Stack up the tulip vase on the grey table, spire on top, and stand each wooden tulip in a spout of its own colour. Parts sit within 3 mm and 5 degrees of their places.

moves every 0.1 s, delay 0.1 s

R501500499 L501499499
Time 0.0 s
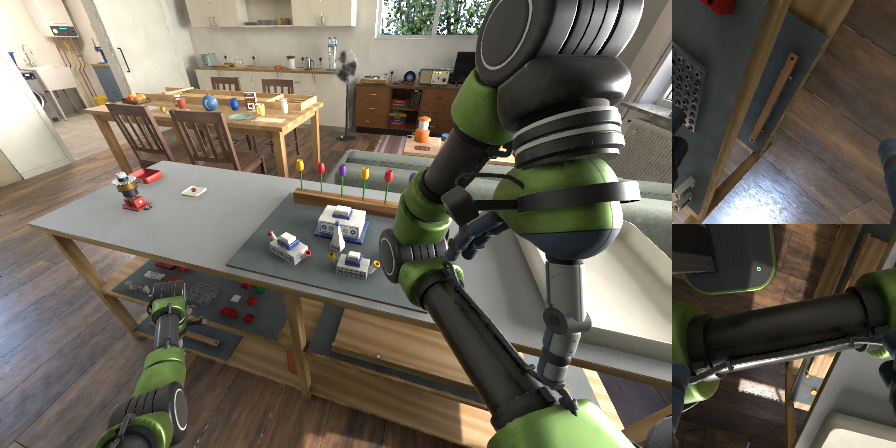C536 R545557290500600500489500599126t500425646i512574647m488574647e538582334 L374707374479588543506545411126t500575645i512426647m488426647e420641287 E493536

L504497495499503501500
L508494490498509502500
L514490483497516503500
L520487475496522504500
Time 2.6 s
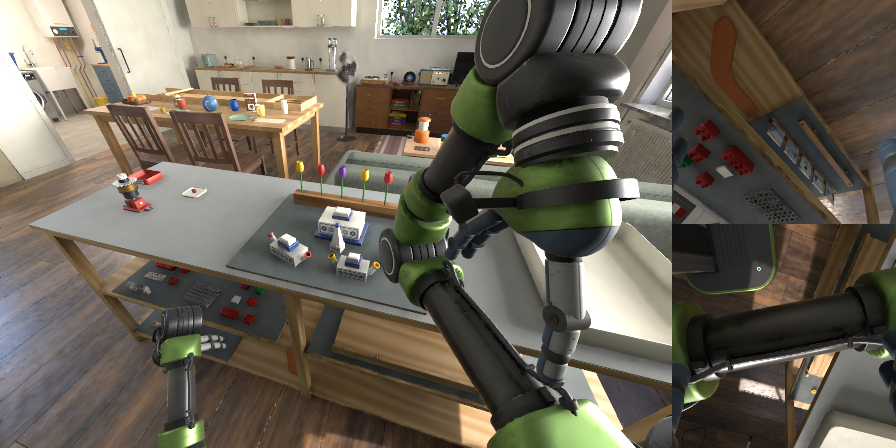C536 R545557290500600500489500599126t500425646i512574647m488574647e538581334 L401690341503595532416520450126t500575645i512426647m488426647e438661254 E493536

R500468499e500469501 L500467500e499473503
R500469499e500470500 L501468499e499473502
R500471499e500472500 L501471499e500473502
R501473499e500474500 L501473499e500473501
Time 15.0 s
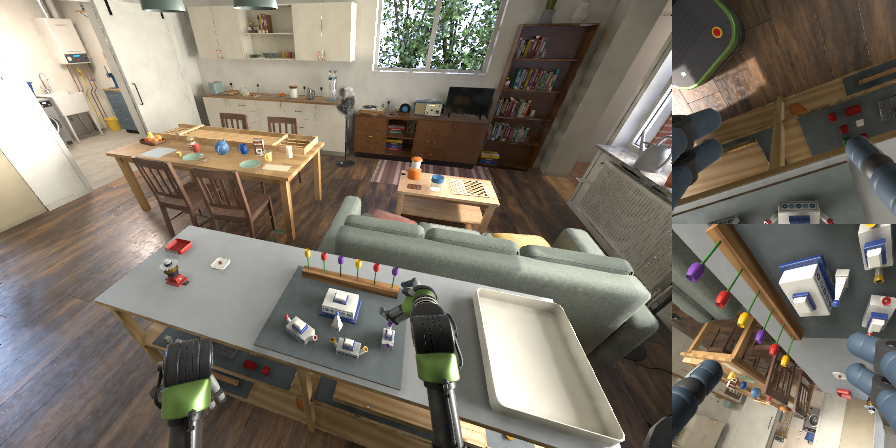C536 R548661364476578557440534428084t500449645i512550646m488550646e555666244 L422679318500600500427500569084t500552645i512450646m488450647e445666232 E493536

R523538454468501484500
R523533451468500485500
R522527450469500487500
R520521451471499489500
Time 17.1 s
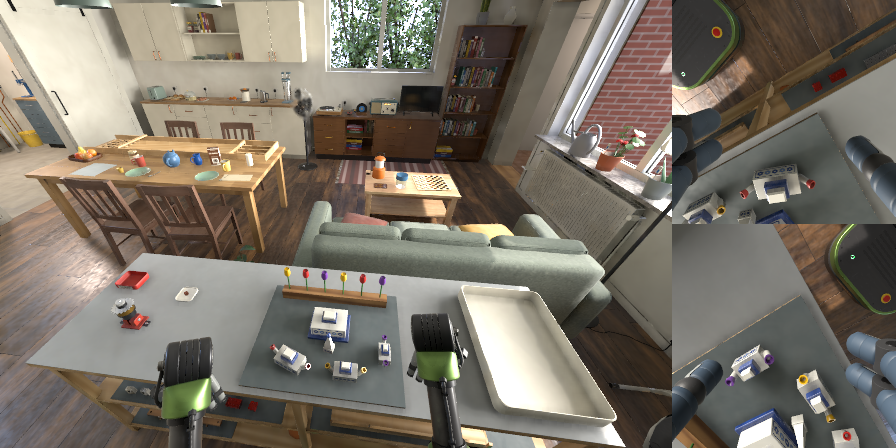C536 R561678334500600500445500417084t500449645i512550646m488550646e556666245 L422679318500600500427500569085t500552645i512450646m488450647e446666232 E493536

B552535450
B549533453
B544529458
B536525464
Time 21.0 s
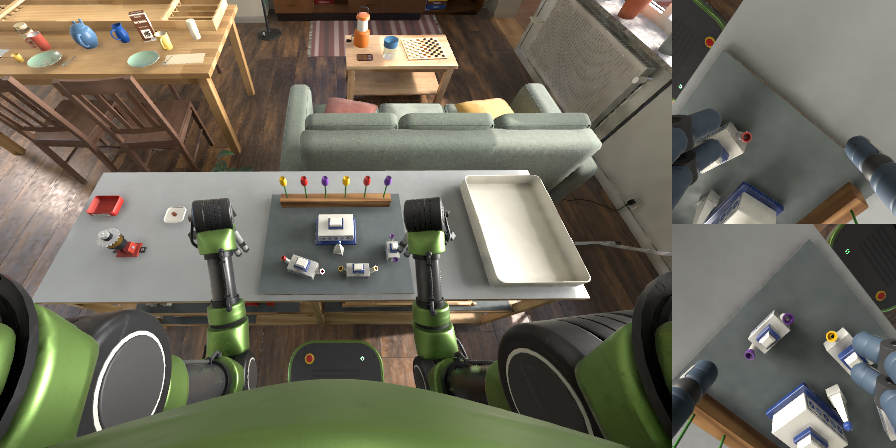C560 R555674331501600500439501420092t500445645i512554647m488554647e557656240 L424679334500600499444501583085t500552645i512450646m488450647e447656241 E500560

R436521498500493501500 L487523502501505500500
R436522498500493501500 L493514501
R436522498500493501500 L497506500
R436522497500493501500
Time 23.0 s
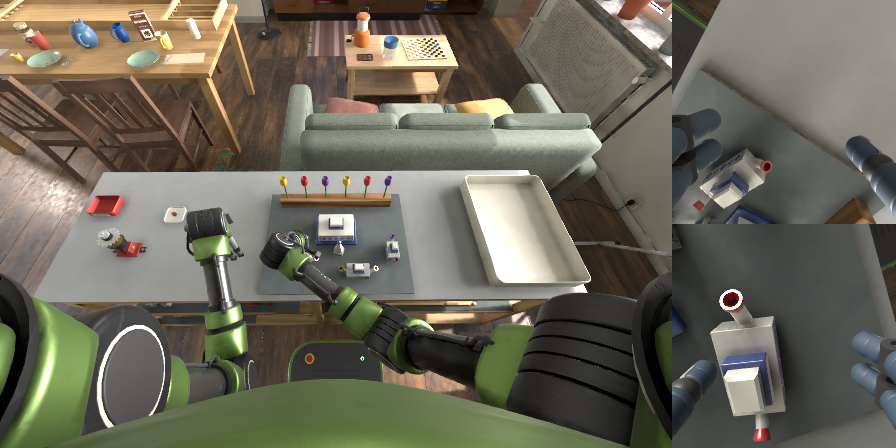C560 R471709330500600500466500406092t500445645i512554647m488554647e533650260 L419686335501600500449500586085t500552645i512450646m488450647e448656239 E500560

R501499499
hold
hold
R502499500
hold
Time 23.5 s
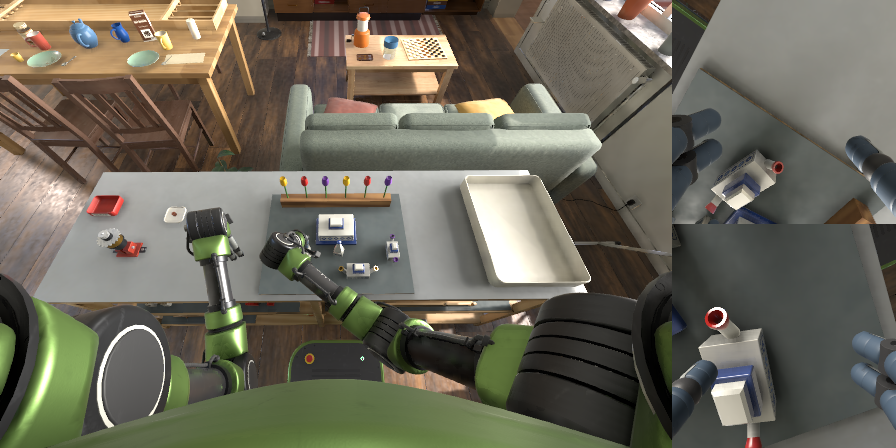C560 R471709330500600500466500406092t500445645i512554647m488554647e533651260 L419686335501600500449500586085t500552645i512450646m488450647e448656239 E500560

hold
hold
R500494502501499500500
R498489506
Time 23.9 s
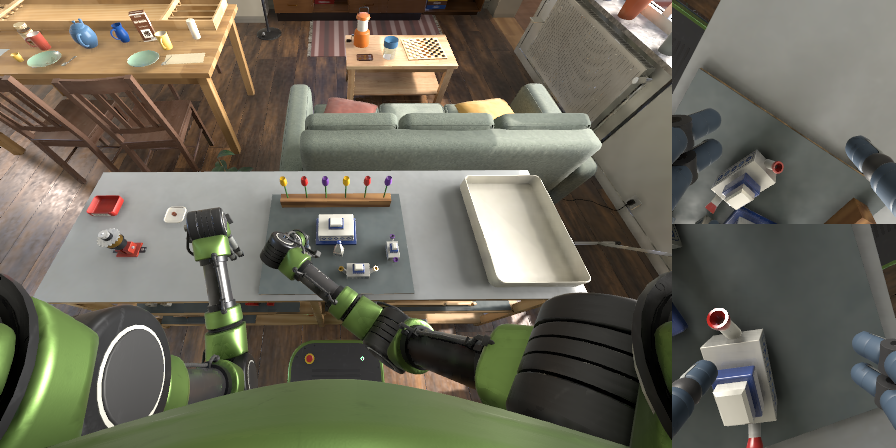C560 R471708330500600500466500406092t500445645i512554647m488554647e533650260 L419686335501600500449500586085t500552645i512450646m488450647e448656239 E500560

R494489515500498500500
R490493523500498500500
R486499530500497500500
R485504532500497500500
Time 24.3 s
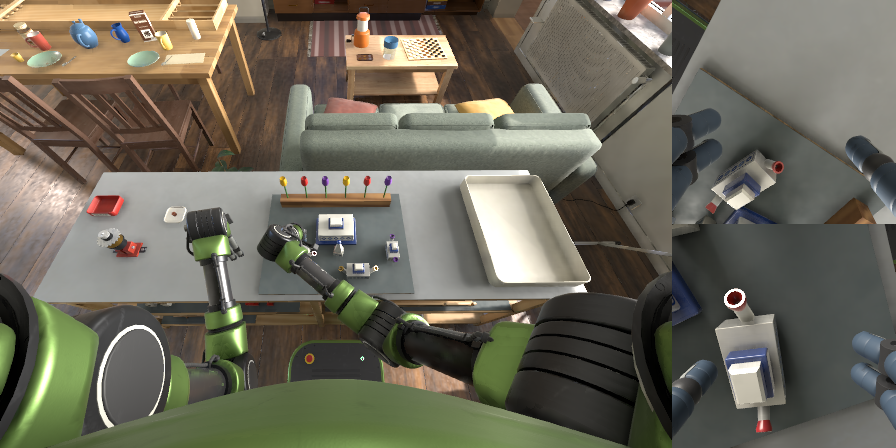C560 R468706337500600500468500405092t500445645i512554647m488554647e529648265 L419686335501600500449500586085t500552645i512450646m488450647e448656239 E500560

R487506528
R490506522501498501500
R495503513 L501499498
hold
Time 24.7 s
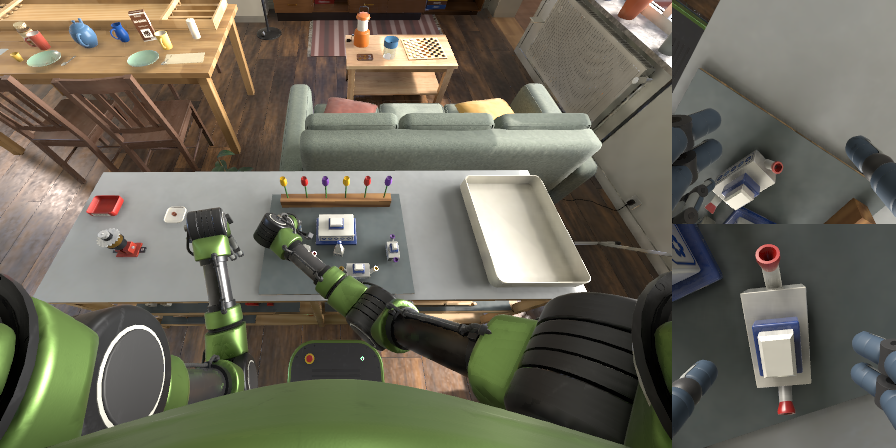C560 R464708345500600500471500404092t500445645i512554647m488554647e524644271 L419686335501600500449500586085t500552645i512450646m488450647e448656239 E500560

hold
R501500499500500500500
hold
hold
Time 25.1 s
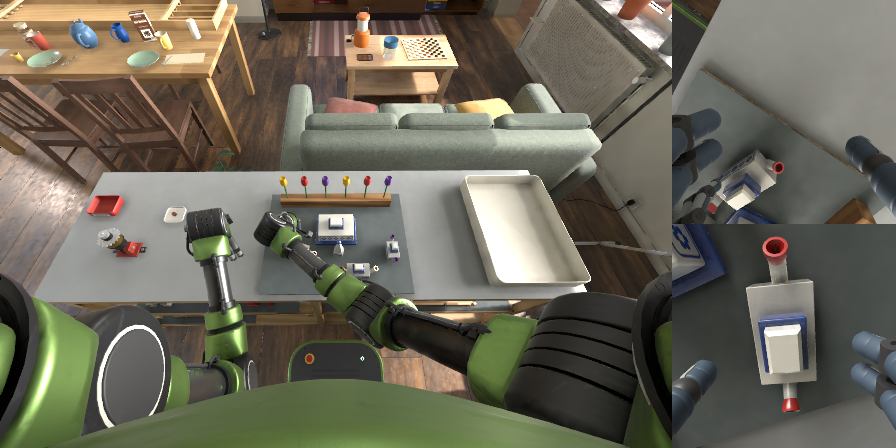C560 R464708346500600500471500404092t500445645i512554647m488554647e523644271 L419686335501600500449500586085t500552645i512450646m488450647e448656239 E500560

hold
R501508499t500505500i500495500m500495500
R501518499
R501526499t500505500i500495500m500495500
R500530499t500505500i500495500m500495500
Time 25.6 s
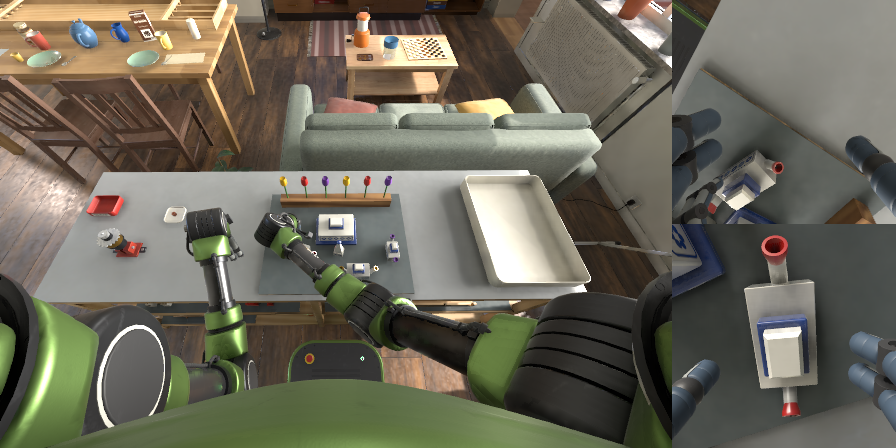C560 R464712346500600500471500404084t500449645i512550646m488550646e523643272 L419686335501600500449500586085t500552645i512450646m488450647e448656239 E500560

R500530499t500505500i500495500m500495500
R500528499500500500500t500505500i500495500m500495500
R501522499t500505500i500495500m500495500
R501516498t500505500i500495500m500495500
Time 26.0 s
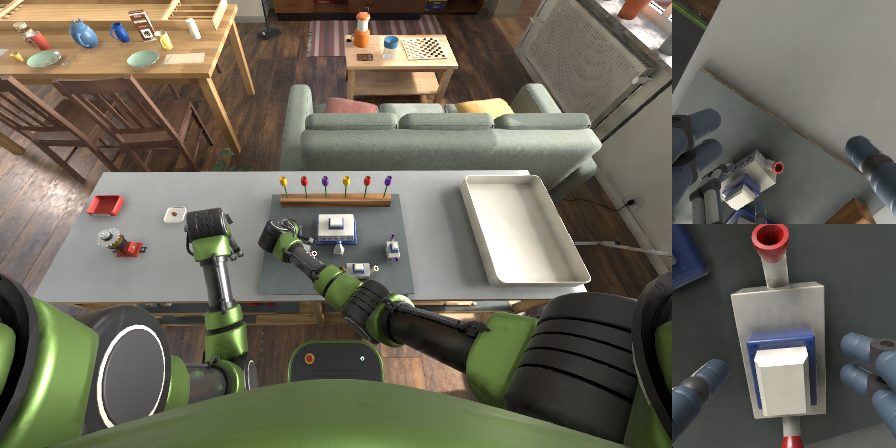C560 R464722346500600500471500404074t500454645i512545646m488545646e521642274 L419686335501600500449500586085t500552645i512450646m488450647e448656239 E500560

R501508499t500505500i500495500m500495500
R501503499t500505500i500495500m500495500
Rt500505500i500495500m500495500
Rt500505500i500495500m500495500
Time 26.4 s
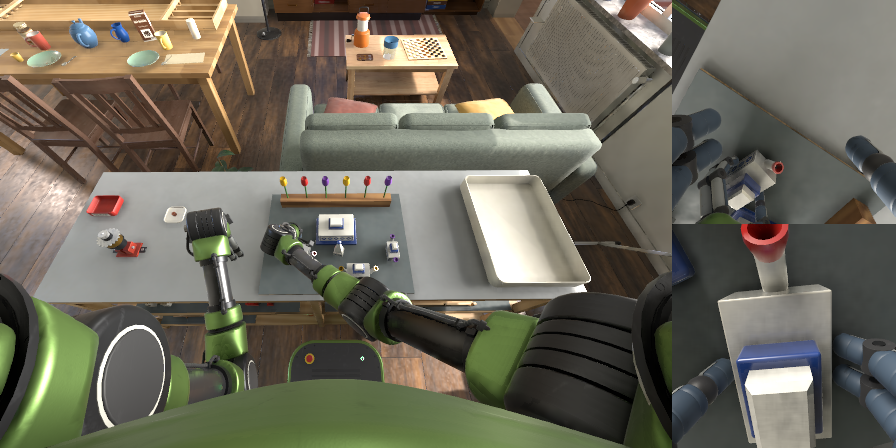C560 R464725345500600500471500404063t500460645i512540646m488540646e520641274 L419686335501600500449500586085t500552645i512450646m488450647e448656239 E500560

Rt500505500i500495500m500495500
Rt500505500i500495500m500495500
Rt500499500i500499500m500495500
R501495499t500508498i500494499m500494499
R501487499500499500500t500517496i500488498m500488498
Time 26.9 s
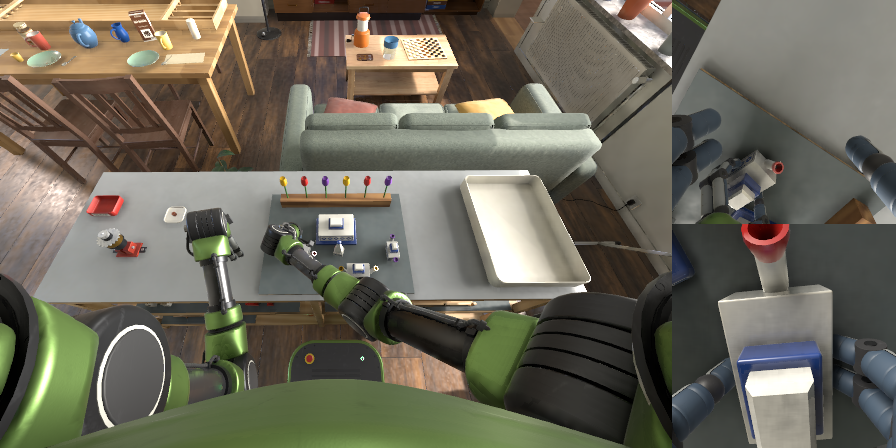C560 R464725345500600500471500404056t500463645i512536647m488535647e520641274 L419686335501600500449500586085t500552645i512450646m488450647e448656239 E500560

R503475500500498500500t500525493i500482496m500483496
R505461502500497500500t500523494
R512450506500495500500t500523494i500481496m500481496
R519444510500493500500
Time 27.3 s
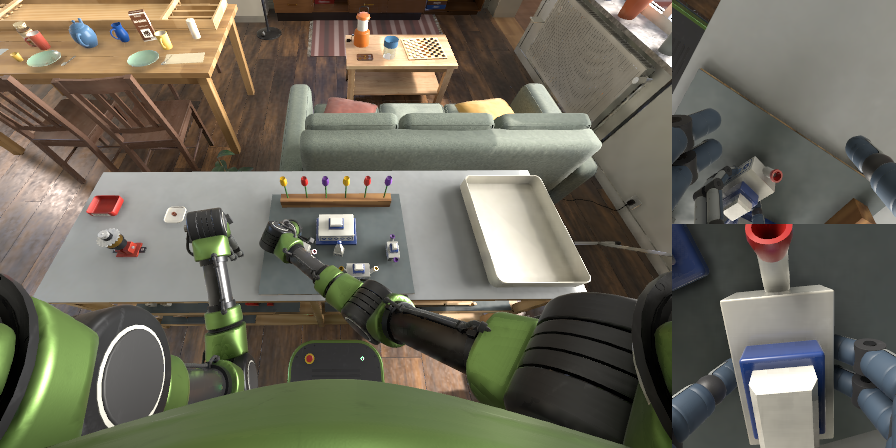C560 R465717346500600500473500404052t500466644i512535646m488535647e524644271 L419686335501600500449500586085t500552645i512450646m488450647e448656239 E500560

R528445515500491500500
R536449519500491500500
R544457523500490500500
R548464527500490500500
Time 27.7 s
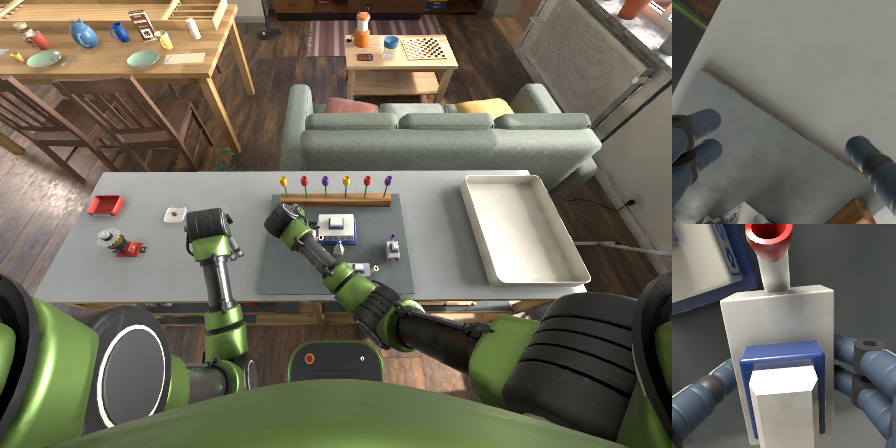C560 R474699351500600500483500402052t500466644i512535646m488535647e531647271 L419686335501600500449500586085t500552645i512450646m488450647e448656239 E500560

R553474529500490500500
R555484531500491500500
R552497529500492500500
R546509524500493500500
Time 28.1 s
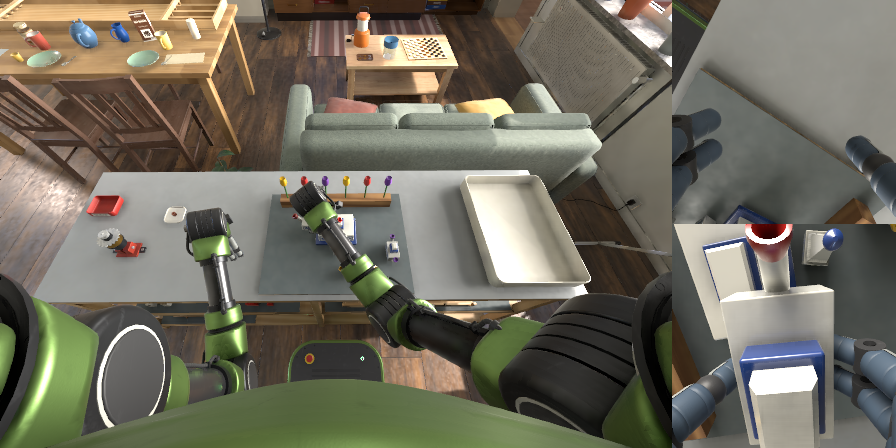C560 R491692361500600500494500400052t500466644i512535646m488535647e538648272 L419686335501600500449500586085t500552645i512450646m488450647e448656239 E500560

R534518518501494500500
R522522511501496500500
R511519505501497500500
hold
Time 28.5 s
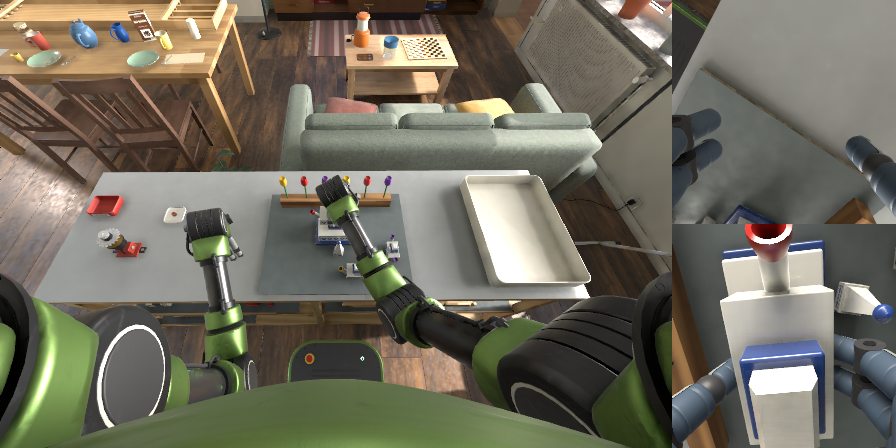C560 R502698367500600500500500400052t500466644i512535646m488535647e541649273 L419686335501600500449500586085t500552645i512450646m488450647e447656239 E500560

hold
hold
hold
hold
hold
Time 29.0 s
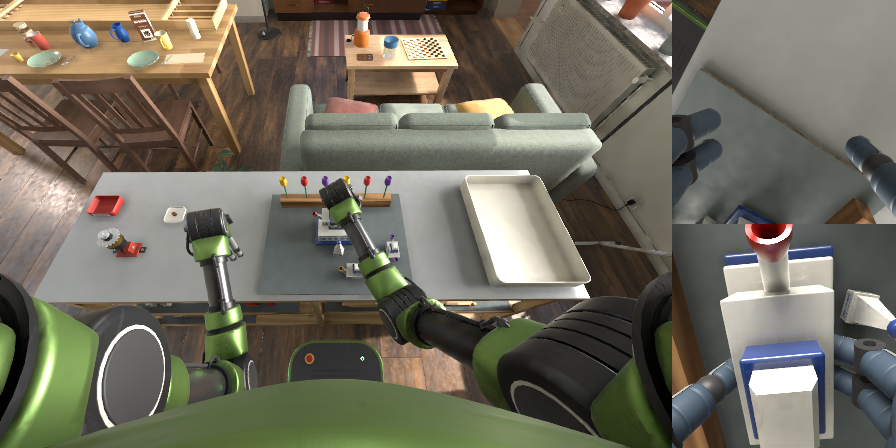C560 R502700368500600500501500400052t500466644i512535646m488535647e541649272 L419686335501600500449500586085t500552645i512450646m488450647e448656239 E500560

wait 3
R500503499499500499500
R500507499
R500510500499501499500
R501510500499501499500
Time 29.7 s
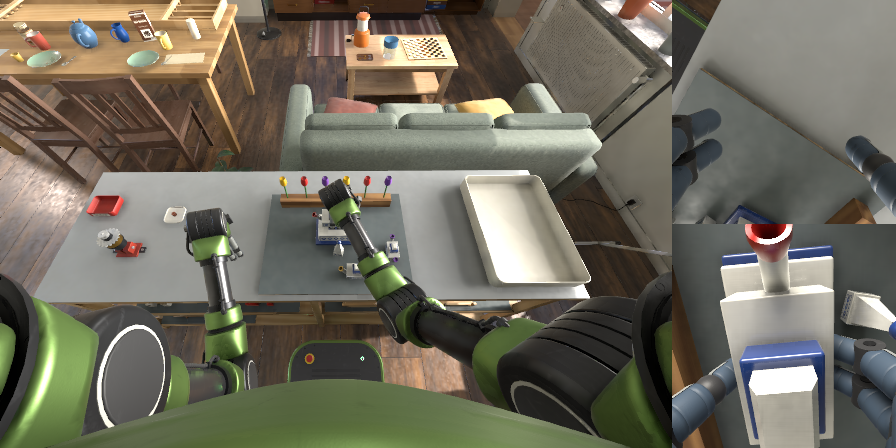C560 R502702368501600499501499400052t500466644i512535646m488535647e541648273 L419686335501600500449500586085t500552645i512450646m488450647e448656239 E500560

R501510500
R501509499
R501508499
R500506499
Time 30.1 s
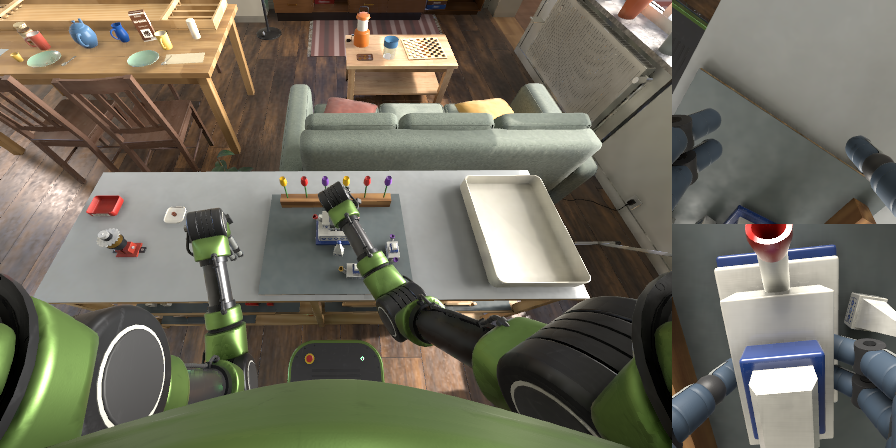C560 R502706368502600498500498400052t500466644i512535646m488535647e541648274 L419686335501600500449500586085t500552645i512450646m488450647e448656239 E500560

R500504499
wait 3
Rt500511498i500490498m500490498
R501499498t500499500i500499500m500499500
R501498498t500499500i500502500m500501500
R501497499t500498500i500503500m500503500 L503499499500501501500
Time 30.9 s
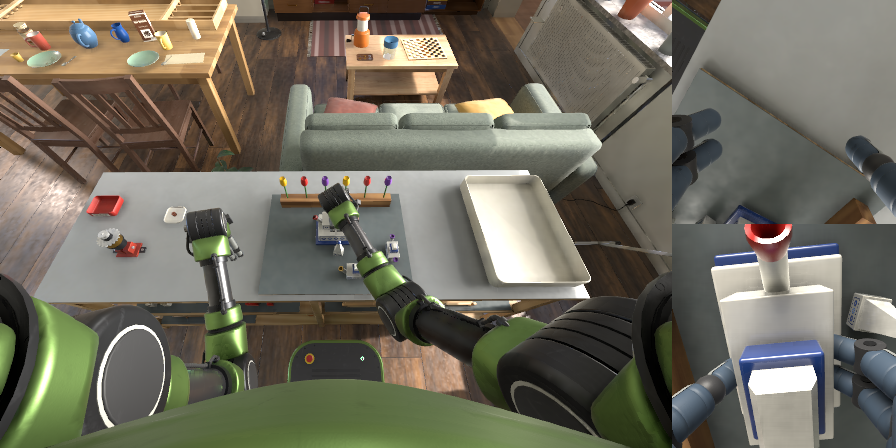C560 R502707368502600498500498400055t500464645i512535646m488535647e541648274 L419686335501600500449500586085t500552645i512450646m488450647e448656239 E500560

R501495499t500497500i500504500m500504500 L512500498
R501492499t500492500i500508500m500508500 L524500497500503500500
R501481499t500490501i500509500m500509500 L540501495500504500500
R501469499500502500500i500507500 L552502494500506500500
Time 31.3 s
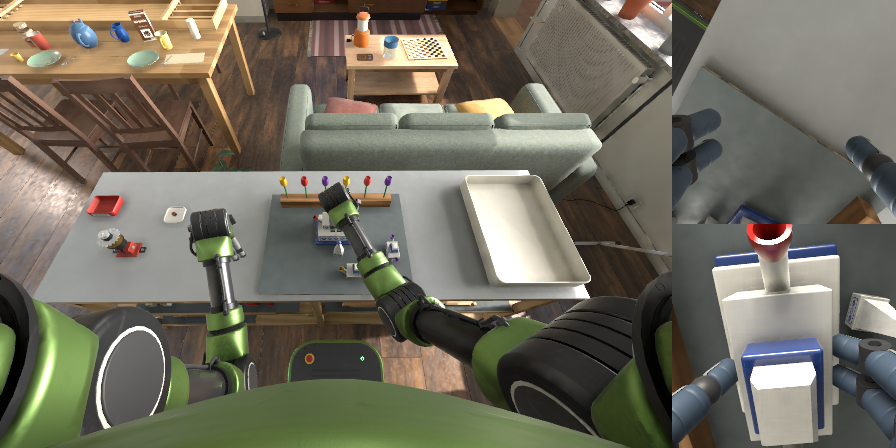C560 R502705368502600498500498400065t500459645i512541647m488541647e541648274 L424687334500600500450500587085t500552645i512450646m488450647e448656237 E500560

R502454499500504500500 L561504493500507500500
R504443499500506500500 L565505493500509500500
R508435498500508500500 L567505493500510499500
R513433496500510500500 L567505493500510499500
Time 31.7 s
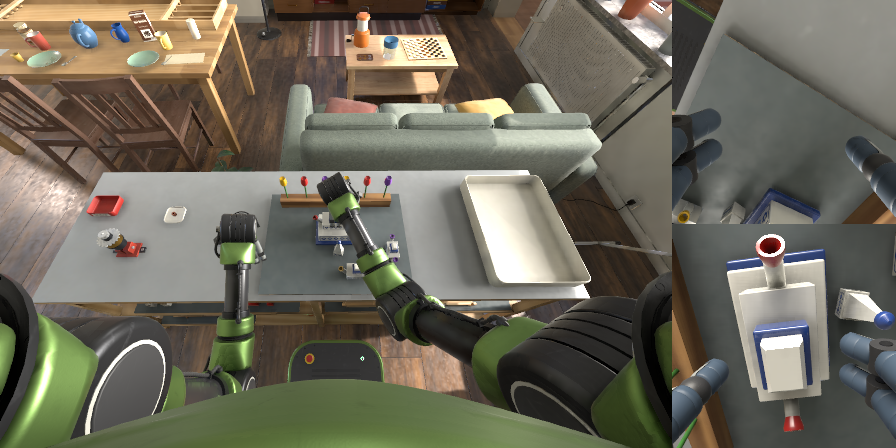C560 R503690368502600499496499400076t500453646i512546646m488546647e540648275 L443688333499600500458500591085t500552645i512450646m488450647e446655233 E500560

R522436495500511500500 L567506492500511499500
R531443493500511500500 L567507492500511499500
R543458491500511500500 L568507492500511499500
R552475489500511500500 L567508492500511500500
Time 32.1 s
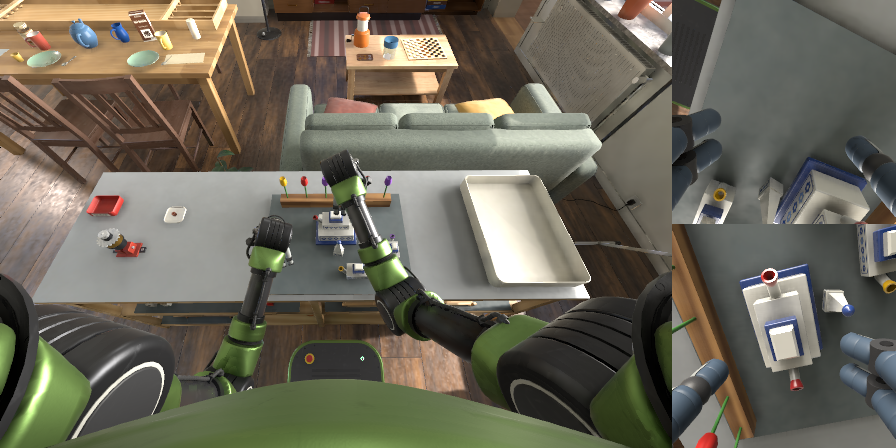C560 R510669366501600499483499401076t500453646i512546646m488546647e541647277 L466690330500600500470500595085t500552645i512450646m488450647e445655234 E500560

R560495488500512500500 L567509493500511500500
R564510487500512500500 L567510493500511499500
R564523487500513500500 L567511492500511499500
R563530487500512500500 L567512492500511499500
